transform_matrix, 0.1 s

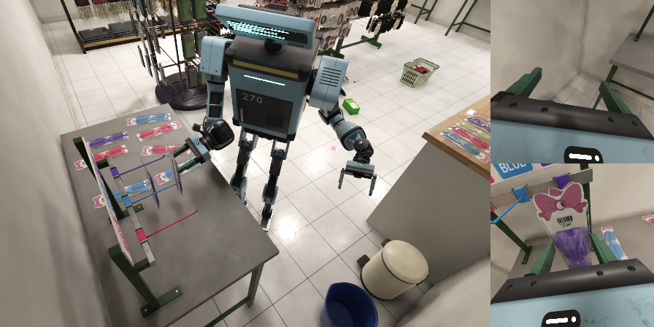R 522 -204 260, 76 -57 -30, -60 -80 1, 68. L 277 482 141, 96 -2 -28, -8 -98 -19, 110. Base. Camera 1065 229 996, -64 -19 -74, -34 94 5
right matrix: 0.241 -0.599 0.764 0.522 -0.173 -0.801 -0.574 -0.204 0.955 0.006 -0.296 0.260; gripper: 0.068
left matrix: 0.268 -0.078 0.960 0.277 -0.207 -0.978 -0.022 0.482 0.941 -0.193 -0.278 0.141; gripper: 0.110
base: 0.000 0.000 0.000

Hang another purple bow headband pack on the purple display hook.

right matrix: 0.241 -0.599 0.764 0.534 -0.174 -0.801 -0.573 -0.212 0.955 0.005 -0.297 0.255; gripper: 0.067
left matrix: 0.268 -0.078 0.960 0.277 -0.208 -0.978 -0.022 0.482 0.941 -0.193 -0.278 0.141
